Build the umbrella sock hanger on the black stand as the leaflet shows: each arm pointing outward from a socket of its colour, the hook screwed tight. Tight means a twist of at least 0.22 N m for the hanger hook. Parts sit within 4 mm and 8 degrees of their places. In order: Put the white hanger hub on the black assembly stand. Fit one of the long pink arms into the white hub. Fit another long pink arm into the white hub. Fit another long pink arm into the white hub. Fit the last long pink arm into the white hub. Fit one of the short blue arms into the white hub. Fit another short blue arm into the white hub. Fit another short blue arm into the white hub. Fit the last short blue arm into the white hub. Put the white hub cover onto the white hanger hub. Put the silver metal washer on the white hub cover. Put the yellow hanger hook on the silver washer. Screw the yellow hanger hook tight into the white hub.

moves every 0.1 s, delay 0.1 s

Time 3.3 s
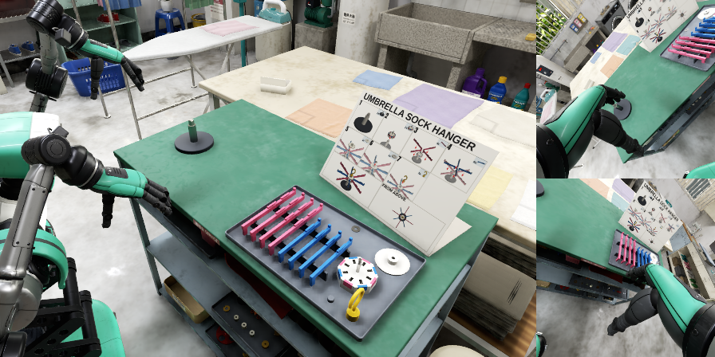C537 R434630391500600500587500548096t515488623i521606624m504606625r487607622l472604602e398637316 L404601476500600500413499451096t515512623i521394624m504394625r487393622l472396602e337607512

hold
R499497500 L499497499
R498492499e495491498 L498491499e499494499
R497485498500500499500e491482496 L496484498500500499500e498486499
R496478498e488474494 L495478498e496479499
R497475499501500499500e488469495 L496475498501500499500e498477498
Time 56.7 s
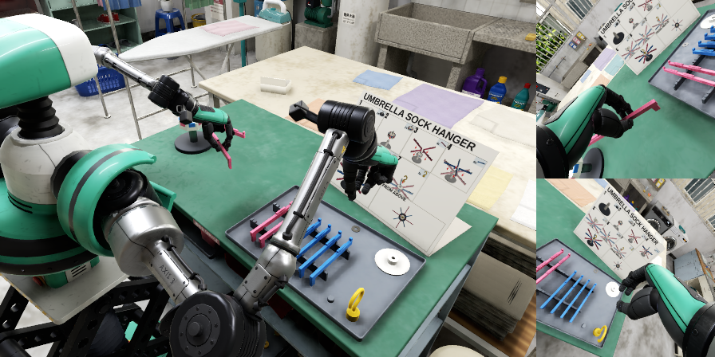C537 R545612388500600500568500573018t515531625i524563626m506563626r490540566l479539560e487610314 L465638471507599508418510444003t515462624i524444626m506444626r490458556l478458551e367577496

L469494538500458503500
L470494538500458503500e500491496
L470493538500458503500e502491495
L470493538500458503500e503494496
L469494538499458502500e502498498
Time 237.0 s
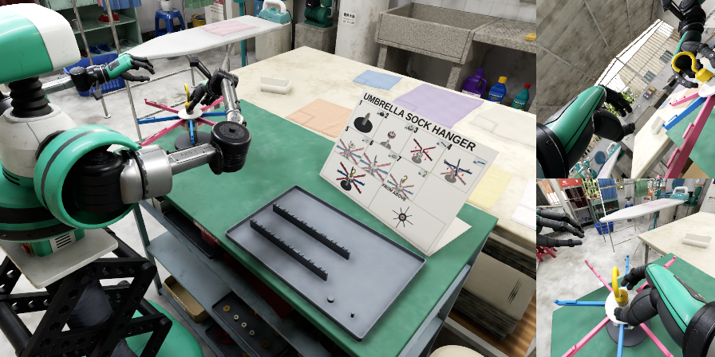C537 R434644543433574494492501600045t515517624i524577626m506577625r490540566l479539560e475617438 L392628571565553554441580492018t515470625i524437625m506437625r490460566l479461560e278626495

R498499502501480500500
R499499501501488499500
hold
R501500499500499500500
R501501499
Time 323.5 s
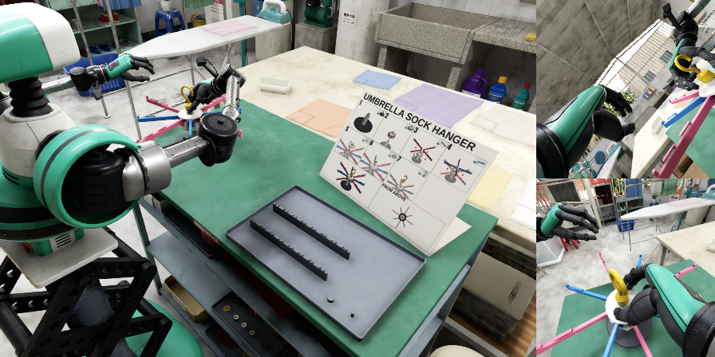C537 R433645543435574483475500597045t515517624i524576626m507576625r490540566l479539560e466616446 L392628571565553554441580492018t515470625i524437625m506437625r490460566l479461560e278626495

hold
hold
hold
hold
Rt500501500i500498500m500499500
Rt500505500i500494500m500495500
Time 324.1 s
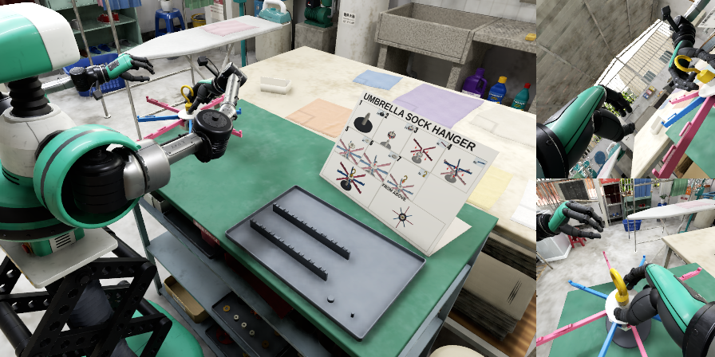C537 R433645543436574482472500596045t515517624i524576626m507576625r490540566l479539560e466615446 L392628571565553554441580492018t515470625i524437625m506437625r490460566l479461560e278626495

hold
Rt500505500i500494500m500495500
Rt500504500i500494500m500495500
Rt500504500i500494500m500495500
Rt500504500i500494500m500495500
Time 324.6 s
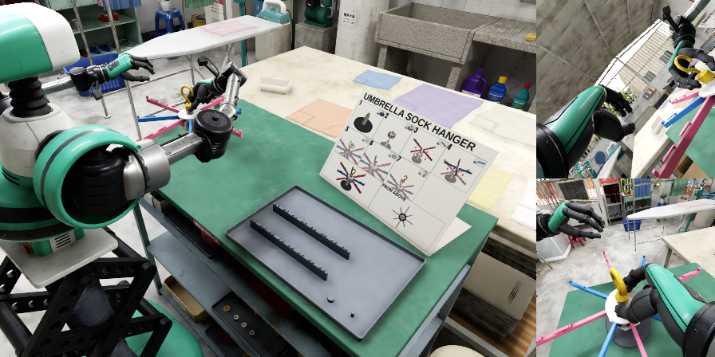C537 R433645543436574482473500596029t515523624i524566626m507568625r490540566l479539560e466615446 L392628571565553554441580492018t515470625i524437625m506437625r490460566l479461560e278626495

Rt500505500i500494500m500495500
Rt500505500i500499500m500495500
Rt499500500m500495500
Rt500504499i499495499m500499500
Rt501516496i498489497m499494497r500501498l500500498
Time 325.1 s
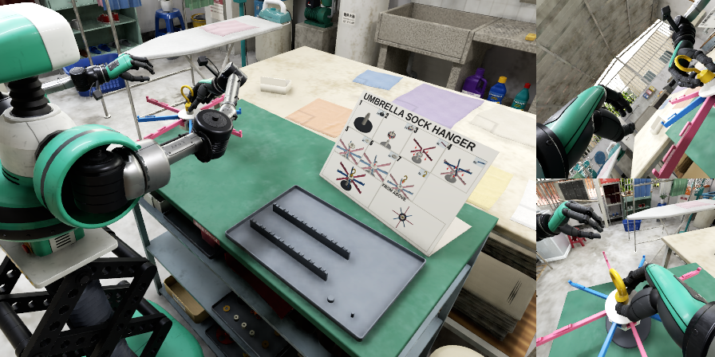C537 R433645543436574482473500596024t515525625i524564626m507564626r490540566l479539560e466615446 L392628571565553554441580492018t515470625i524437625m506437625r490460566l479461560e278626495

Rt502525492i498486495m499491495r500500497
Rm499490495l501500497
Rt503524492i498486495r500500497
Rt503524492m500490496r500500497l501500498
Rt503525492i498485495r500500497l500500498
R501499500500502500500r500500497l500500498
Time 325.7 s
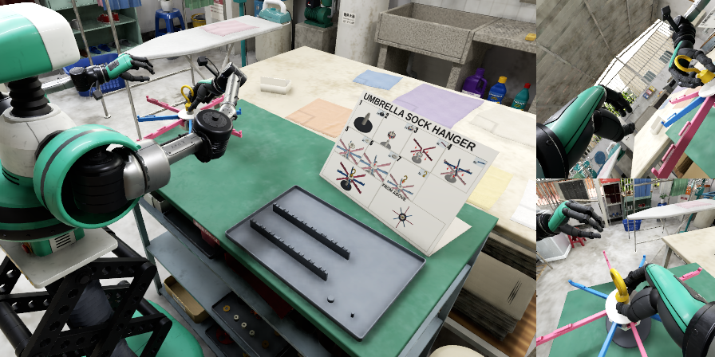C537 R433645543436574482473500596020t515528624i524563626m506563624r490540561l479540556e466615446 L392628571565553554441580492018t515470625i524437625m506437625r490460566l479461560e278626495

R501499499500504500500t503526491i497485495m499489496r500500497l500500498
R501499498500509500500l500501498
R500500498500513500500t503527490i496484495r500501498l500501498
R501500498500517500500t504528490m500488495l500501498
R501500497500519501500t504530488i497482493m500487494r499501498l500501498
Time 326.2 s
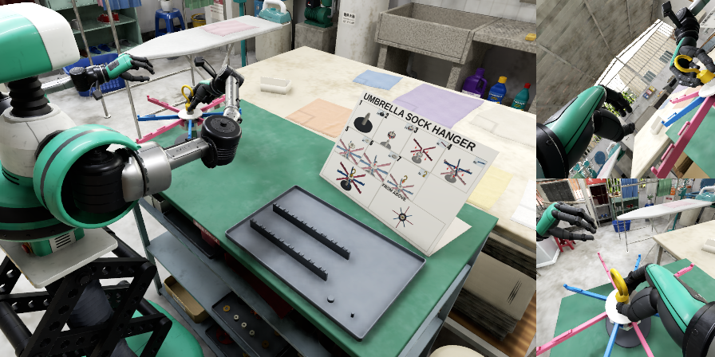C537 R433645543434575493490500599020t515528624i524563626m506563625r491540558l479541553e474617439 L392628571565553554441580492018t515470625i524437625m506437625r490460566l479461560e278626495

R501500497500519501500t504531488i497481493m500486494r499501499
R501500497500519500500l500501499
R501500498500519500500r500502499e515483484
R500500498500520500500
R500501498499520500500
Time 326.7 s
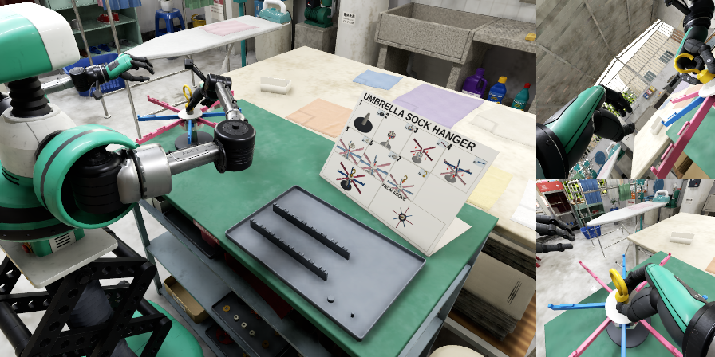C537 R434645543436575518527499596020t515528624i525563626m507562625r490543556l478542551e483611430 L392628571565553554441581492018t515470625i524437625m506437625r490460566l479461560e278626495

R500501498499519501500
R500501498500518501500
R500501498500518500500
R500501498500515500500
R500501499500511500500
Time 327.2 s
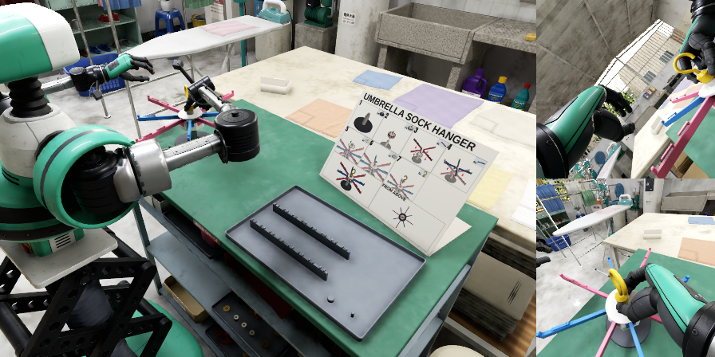C537 R434644542443574535551499586020t515528624i525563626m507562625r490543556l478542551e485604427 L392628571565553554441581492018t515470625i524437625m506437625r490460566l479461560e278626495

hold
hold
R501501501499501501500
hold
hold
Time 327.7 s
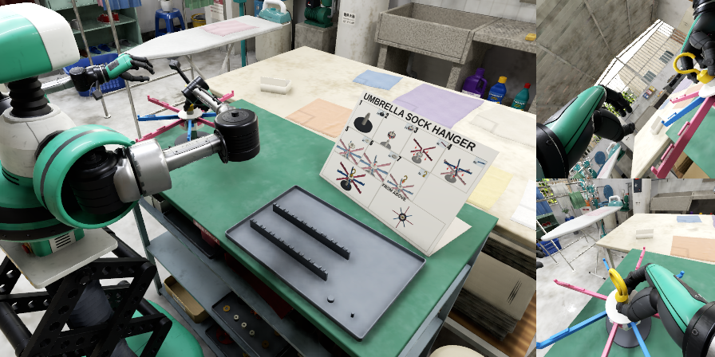C537 R434644542444574537556500583020t515528624i525563626m507562625r490543556l478542551e485604427 L392628571565553554441580492018t515470625i524437625m506437625r490460566l479461560e278626495

R501501500500500500500t505531488
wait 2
R500501500500503500500
R500501500500505500500
R500501500499509500500e498499503
R500501499499513500500
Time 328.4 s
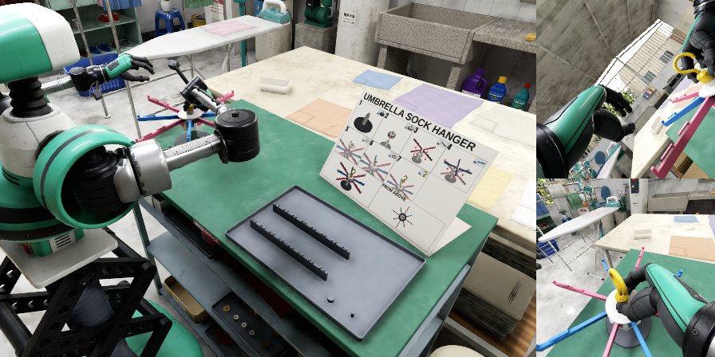C537 R434644542447574541561500579020t515528624i525563626m507562625r490543556l478542551e484605428 L392628571565553554441580492018t515470625i524437625m506437625r490460566l479461560e278626495

R500501499499516500500
R499501499500517500500
R500502499500517500500
R500502499500518500500t507531488e492500511
R500502500499517500500
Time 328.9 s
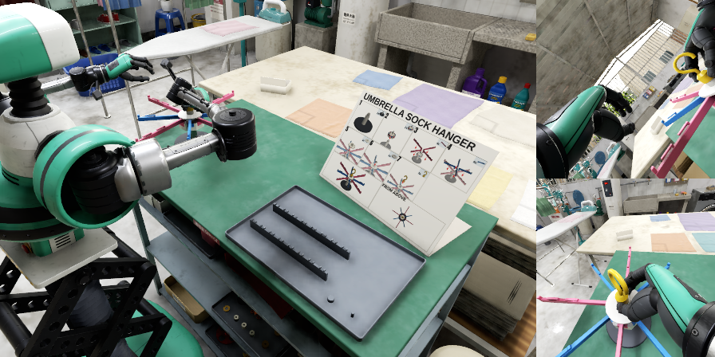C537 R433644542460574554580500560020t514528624i525563626m507562625r490543556l478542551e482605431 L392628571565553554441580492018t515470625i524437625m506437625r490460566l479461560e278626495

R500501500499515500500
R500501500500512500500
R500502500500509500500
hold
hold
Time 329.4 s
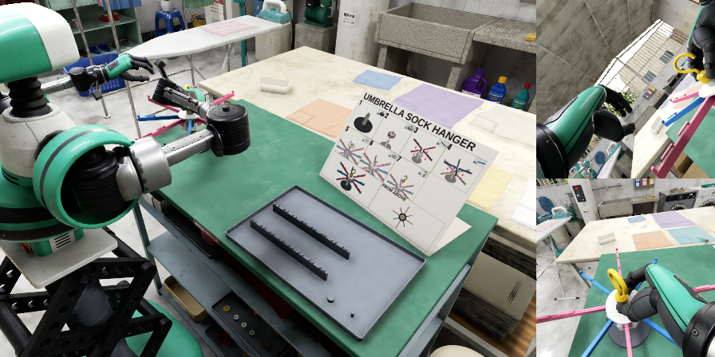C537 R433644542470574561589499545020t514528624i525562626m507562625r490543556l478542551e478605435 L392628571565553554441580492018t515470625i524437625m506437625r490460566l479461560e278626495

R502501501499501500500
hold
hold
hold
hold
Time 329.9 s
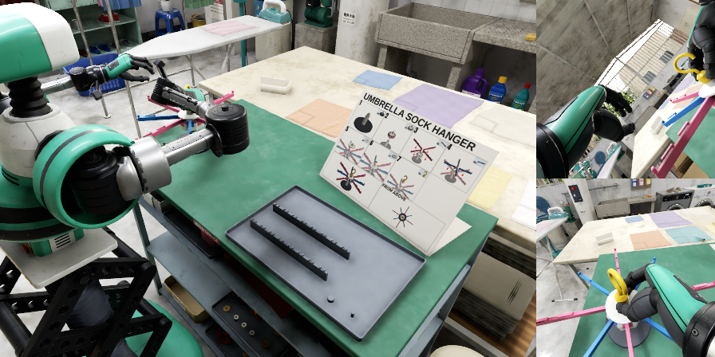C537 R433644542470574560590500544020t515528624i524562626m507562625r490543556l478542551e478605436 L392628571565553554441581492018t515470625i524437625m506437625r490460566l479461560e278626495

R501501501500502500500
R501502501500505500500t507532487m498487494
R500502501499508500500
R500502501499511500500
R500502501499513500500e488498513
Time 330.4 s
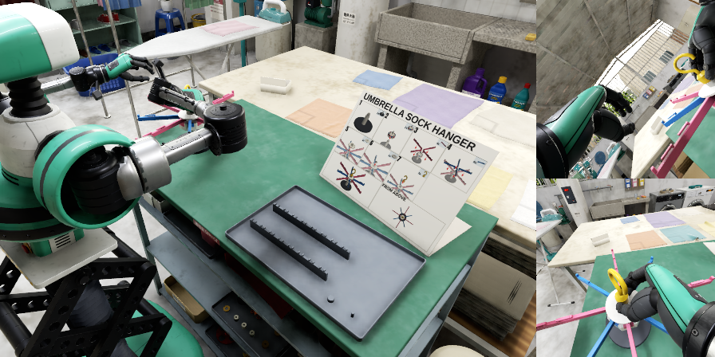C537 R433644542476574563593499536020t514528624i524562626m505562625r490543556l478542551e476606438 L392627570565553554441581492018t515470625i524437625m506437625r490460566l479461560e278626495

R500502500499515500500
R500502500499515500500
R500502501499515500500
R501503501499515500500
R501503501500514500500
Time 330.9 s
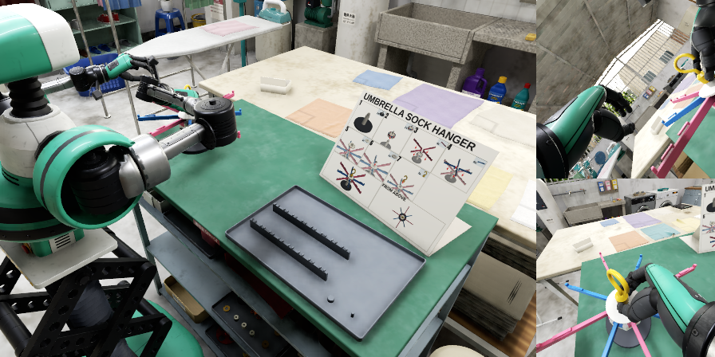C537 R433644542491574567599500513020t513528624i525562626m505562625r490543556l478542551e469605444 L392627570565553554441581492018t515470625i524437625m506437625r490460566l479461560e278626495

R501502501500511500500
R502502502499508501500t510531488i496481492
R502502502
hold
R502502502500501500500
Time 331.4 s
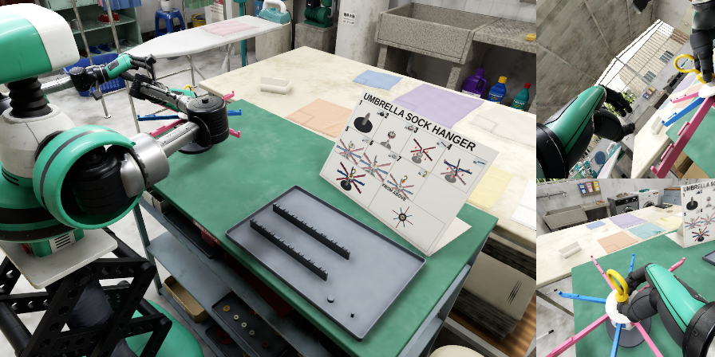C537 R433644542498574567600500503020t514528624i524562626m505562625r490543556l478542551e466606447 L392627570565553554441581492018t515470625i524437625m506437625r490460566l479461560e278626495

hold
hold
hold
hold
R502502502499503500500
R502502502499506500500e493498505
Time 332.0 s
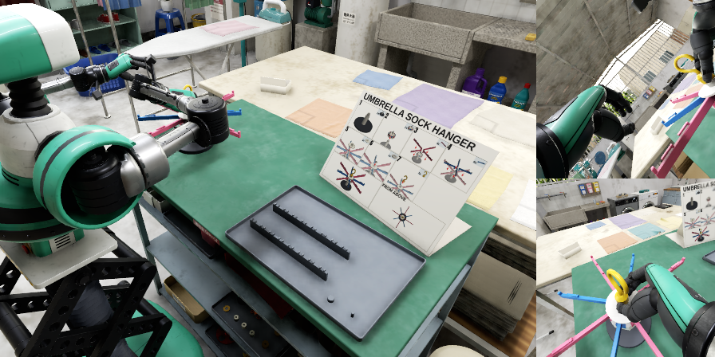C537 R433644542499574567600500502020t514528624i524562626m505562625r490543556l478542551e465606447 L392627570565553554441581492018t515470625i524437625m506437625r490460566l479461560e278626495

R501502502499509500500
R501502502500512500500e484507510
R501503502500514500500e481514511
R501503502499515501500
R501503502499515501500
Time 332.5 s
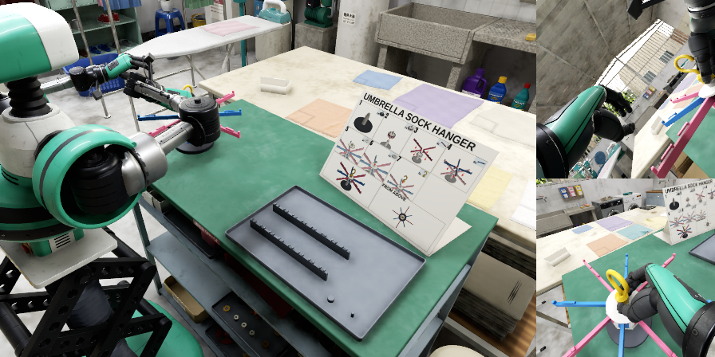C537 R433644542511574566599500484020t513528624i524562626m505562625r490543556l478542551e458609452 L392628570565553554441580492018t515470625i524437625m506437625r490460566l479461560e278626495

R501503502499514500500
R501503502500511500500
R502503502500508500500
R502503502499505500500
Rt512532488i496480492m501488495
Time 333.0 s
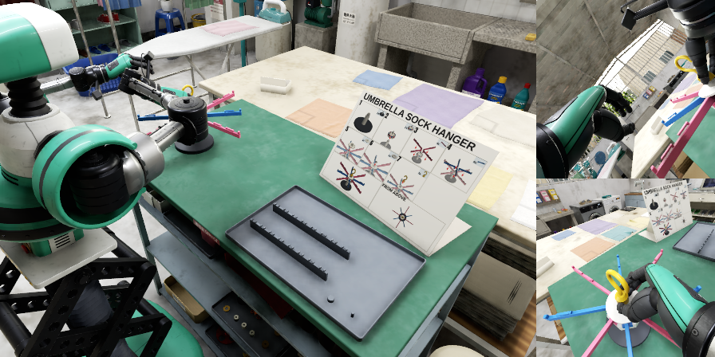C537 R432644542521574564595500469020t513528624i524562626m505562624r490543556l478542551e451610455 L392627570565553554441581492018t515470625i524437625m506437625r490460566l479461560e278626495

hold
hold
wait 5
Rt506517496i499490497m499494498
Rt500501500i500499500m500499500
Rt500499500i500501500m500501500
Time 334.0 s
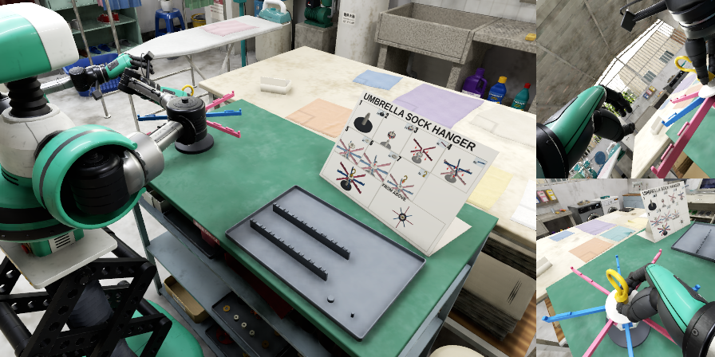C537 R432644542522574564595499468021t514526624i523563626m506562625r490543556l478542551e451610455 L392627570565553554441581492018t515470625i524437625m506437625r490460566l479461560e278626495

Rt501499500i499502500m501502500
Rt501499500i499503500m500503500
Rt501499500i500503500m500503500
Rt501494499i500510499m500508500r500500503l501498502
Rt501490499i501512499m500511500r500499504l500499503
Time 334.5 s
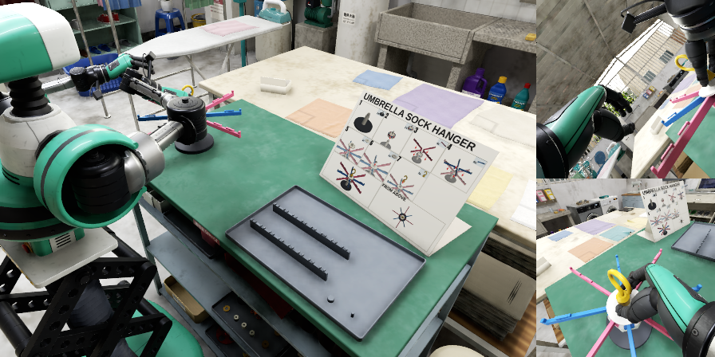C537 R433645542522574563595500468029t514523625i523566626m506566625r490543556l478542551e451610455 L392628571565553554441580492018t515470625i524437625m506437625r490460566l479461560e278626495

Rt501492499l501498506
Rt500498500i501504500r500498506l500499505
Rl500500503
Rr500499505l500500502
Rr500500502l500500502
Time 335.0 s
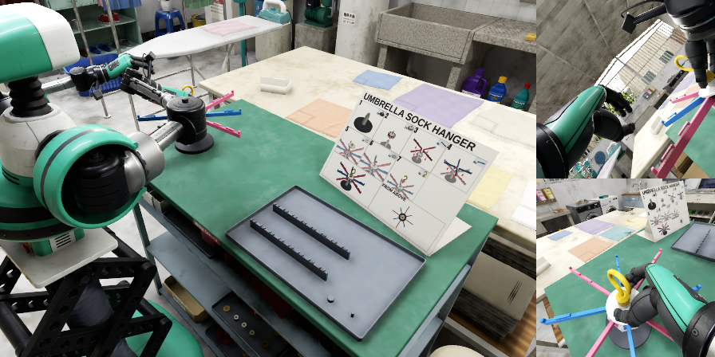C537 R433645542522574563595500468046t515516624i524577625m507576625r490540564l478540557e451610455 L392628571565553554441580492018t515470625i524437625m506437625r490460566l479461560e278626495

Rr500500502l501499502
R501499500500497500500
R501499499500491500500
R503499499500482500500
R505500499500472500500e541496477
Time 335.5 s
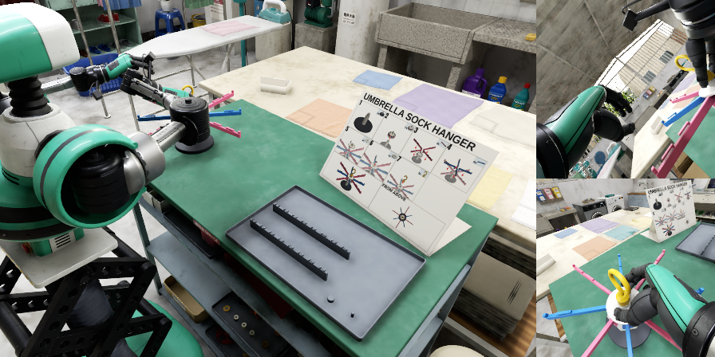C537 R433645542514574565598500480045t515516624i524576625m507576625r490540566l479539560e456610453 L392628571565553554441581492018t515470625i524437625m506437625r490460566l479461560e278626495

R506499500501464500500e548495469
R506499500501459501500e550496462
R505499500500457501500e546499458
R504499501500456500500e539500459
R504498502500455500500e530499464
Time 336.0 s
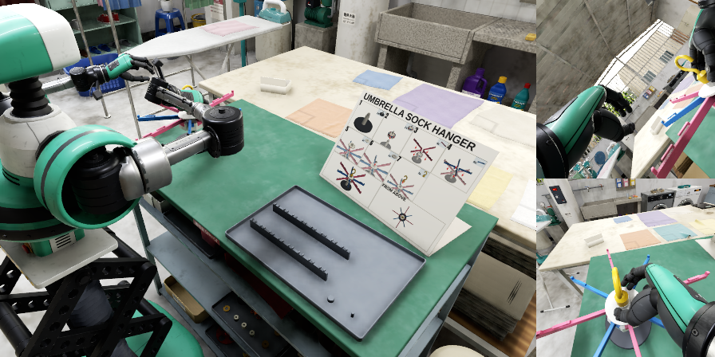C537 R433645542465575556585500553045t515516624i524576625m507576625r490540566l479539560e479608435 L392628571565553554441580492018t515470625i524437625m506437625r490460566l479461560e278626495

R504499502500455501500e522497471
R504498503501459501500e513494481
R503497504501465501500e505495492
R502497504501470501500
R502497504501476501500
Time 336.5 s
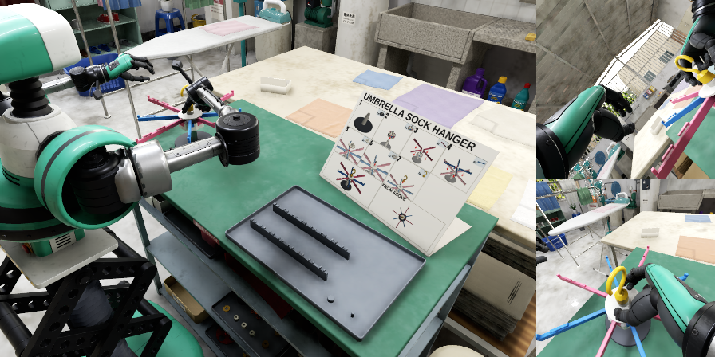C537 R434645542439575527541501591045t515516624i524576625m507576625r490540566l479539560e484607428 L392628571565553554441580492018t515470625i524437625m506437625r490460566l479461560e278626495

R501499503501482500500
R500499501501489500500
hold
hold
hold
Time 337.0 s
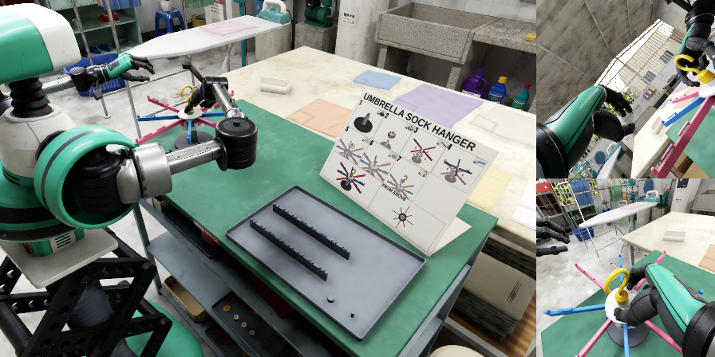C537 R434645543435574516524500597045t515516624i524576625m507576625r490540566l479539560e483611429 L392628571565553554441580492018t515470625i524437625m506437625r490460566l479461560e278626495

R500500500
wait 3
Rt500505500i500495500m500496500
hold
Ri500495500m500496500
Rt500504500i500495500m500496500
Ri500495500m500496500
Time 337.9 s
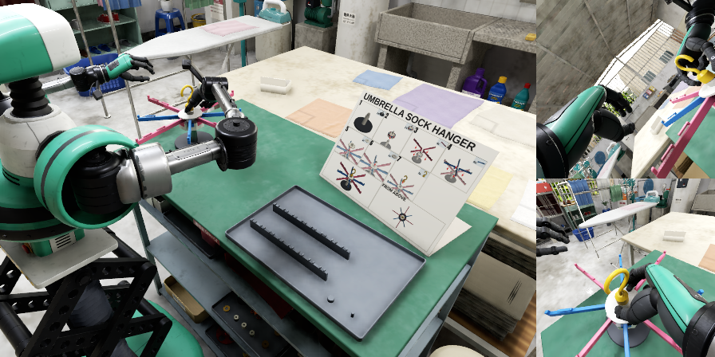C537 R434645543435574516524500597036t515521624i524571625m506572625r490540566l479539560e483611429 L392628571565553554441580492018t515470625i524437625m506437625r490460566l479461560e278626495

Rt500503500i500495500m500496500
Rt500504500i500495500m500496500
Ri500495500m500496500
Rt500504500i500495500m500496500
Rt500499500i500499500m500496500
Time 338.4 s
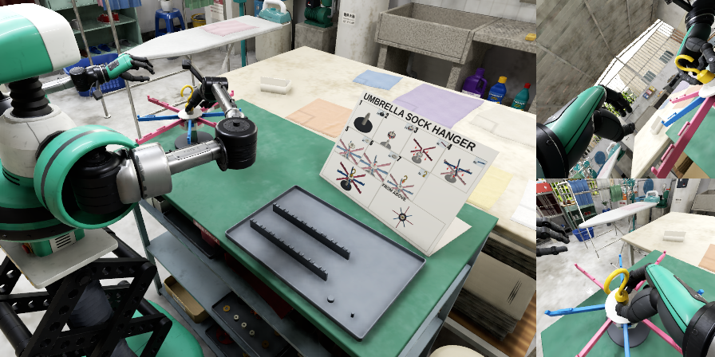C537 R434645543435574516524500597025t515525624i524564626m506566625r490540566l479539560e483611429 L392628571565553554441580492018t515470625i524437625m506437625r490460566l479461560e278626495

Rm500496500
Rm500498500
R500500499500501500500t501512498i499492498m500496498r500500499l500500499
R499500499500503500500t502524494i498487496m499491496r500500497l500500497
R499500499500506500500t503532489i497483494m499487494
R500500499500510500500i497483494m499487494r500500497e503486496
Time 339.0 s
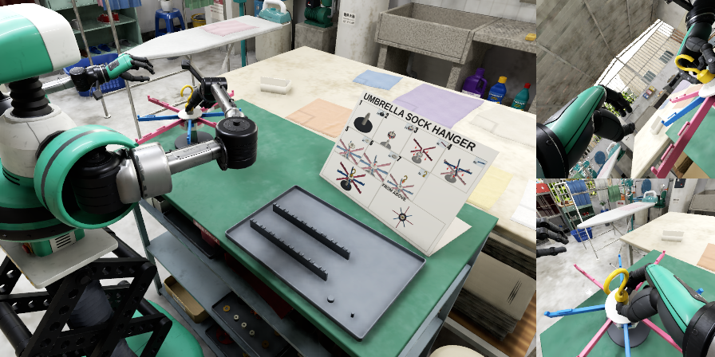C537 R434645543436574519528500596021t514527624i524563626m506563625r490540564l479539557e484610429 L392628571565553554441580492018t515470625i524437625m506437625r490460566l479461560e278626495

R500500498500513500500i497482494m499485494r500500497l501501497
R500501498500515500500t505527490i498483494m499486494r500500497
R500501498500516500500t506528490i497482494r500500497
R499501499499516500500t507529489i497481493m500485493r500500497l500500498
R500501499499517500500l500500498
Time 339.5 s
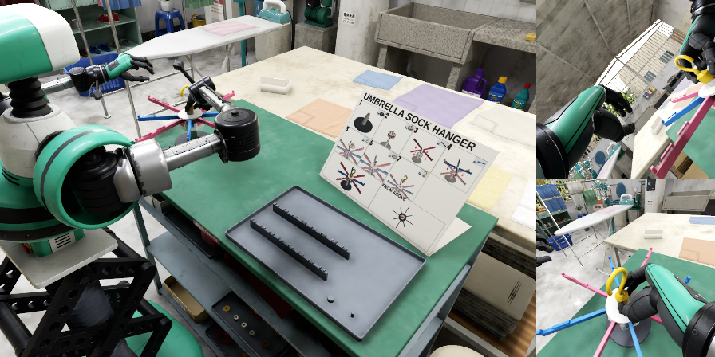C537 R433645542443575535553500585019t512529624i525562626m506563625r490540559l479540554e485604427 L392628571565553554441580492018t515470625i524437625m506437625r490460566l479461560e278626495

R500501499500517500500r500501497l500500498
R500501499501517500500
R500501499500516500500e496500506
R501501500500514500500t510528490r499501499l500501499
R502501500500510500500
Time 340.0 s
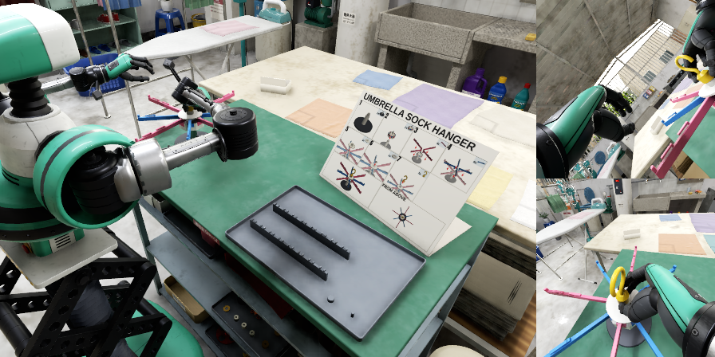C537 R433644542453574548571500570019t510530623i526562626m506564625r490541557l479540552e483604429 L392628571565553554441581492018t515470625i524437625m506437625r490460566l479461560e278626495

R502501500500507500500t512528490i494481492m499483492r499501499
hold
R503501500t514528489r500502499l500501499
hold
hold
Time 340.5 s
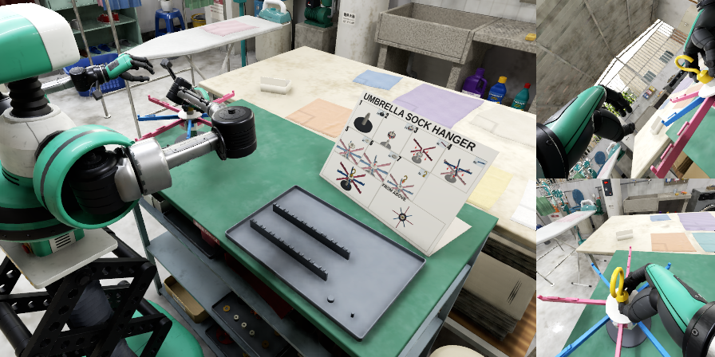C537 R434645542456574550575500566019t511528624i524562626m506562625r490543556l478542551e483604430 L392628571565553554441580492018t515470625i524437625m506437625r490460566l479461560e278626495

Rt513530488m500486493
Rm500488494
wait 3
Rt512534486i496479491m499486493
Rt512537484i496477490m499484493
Rt513538483m499484492
hold
R499500501500503501500
R499500501500505501500
R499500501500508500500
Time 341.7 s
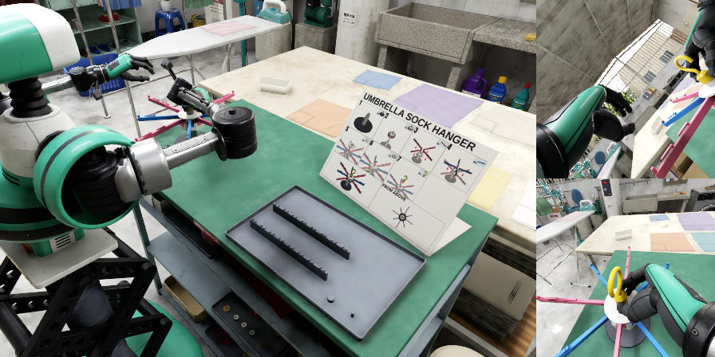C537 R434645542457574551577500564019t513528624i524562626m507561625r490543556l478542550e483605430 L392627571565553554441580492018t515470625i524437625m506437625r490460566l479461560e278626495

R498500501500510500500
R498500501500512500500
R498500501500513500500
R499501501500514500500t516537483i496476489
R499501501500513500500e490498512
